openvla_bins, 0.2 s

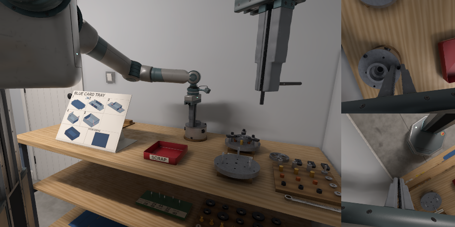R 155 -48 315, -1 98 21, -42 -20 89, 4. L 121 59 1096, -1 98 22, -49 18 -85, 16. Base. Camera 390, 1 -98 -21

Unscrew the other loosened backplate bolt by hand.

128 128 128 128 128 128 0 128 128 128 127 196 143 31 128 128 128
